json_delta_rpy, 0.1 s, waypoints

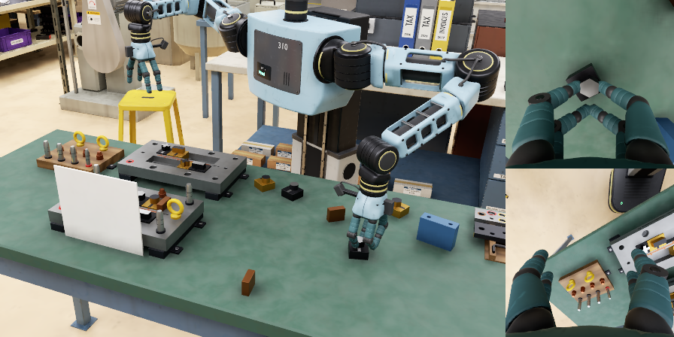R 302 -420 218, 0 0 -100, 0 100 0, 112, tips 19 -66 131, 19 66 131, -19 66 131, -19 -66 131. L 211 442 36, 0 0 -100, -97 -25 0, 17, tips 19 16 130, 19 -17 130, -19 -5 126, -19 5 126. Base. Camera 1051 1060 717, -56 -70 -44, -78 62 1

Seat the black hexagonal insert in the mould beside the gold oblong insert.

{"right": {"position": {"x": 0.3, "y": 0.0, "z": -0.2}, "rotation": {"roll": 0.1, "pitch": 0.0, "yaw": 0.0}, "thumb": {"thumb_x": 0.0, "thumb_y": 0.1, "thumb_z": 0.0}, "index": {"index_x": 0.0, "index_y": -0.1, "index_z": 0.0}, "middle": {"middle_x": 0.0, "middle_y": -0.1, "middle_z": 0.0}, "ring": {"ring_x": 0.0, "ring_y": 0.1, "ring_z": 0.0}}, "left": {"position": {"x": 0.0, "y": 0.0, "z": 30.0}, "rotation": {"roll": -0.5, "pitch": -0.1, "yaw": 0.0}, "grip": 0.03, "thumb": {"thumb_x": 0.0, "thumb_y": -24.3, "thumb_z": -11.7}, "index": {"index_x": 0.0, "index_y": 34.9, "index_z": -20.0}, "middle": {"middle_x": 0.0, "middle_y": 20.3, "middle_z": -12.9}, "ring": {"ring_x": 0.0, "ring_y": -20.0, "ring_z": -12.3}}, "base": {"forward": -0.1, "left": -0.2, "turn_left": 0.0}}
